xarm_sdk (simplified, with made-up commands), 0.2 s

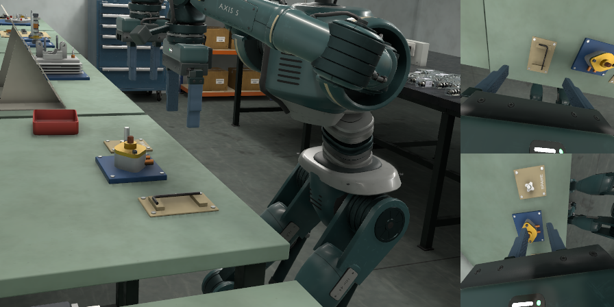R 407 -94 191, 0 -1 -100, -99 -10 0, 38. L 415 215 180, 0 0 -100, 0 -100 0, 110. Base. Camera 735 1183 417, -38 -88 -29, -92 38 7
right.set_servo_cartesian([406.9, -93.9, 191.4, -180.0, -0.4, -84.0])
right.set_gripper_position(290)
left.set_servo_cartesian([415.4, 215.0, 180.3, -179.9, 0.0, -0.2])
left.set_gripper_position(850)
base.move(0.0, 0.0, 0.0)

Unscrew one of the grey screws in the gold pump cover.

right.set_servo_cartesian([417.3, -63.5, 178.0, -179.8, 0.1, -110.8])
right.set_gripper_position(124)
left.set_servo_cartesian([415.3, 215.0, 180.6, -180.0, -0.1, -0.2])
base.move(-0.1, -0.1, 0.0)
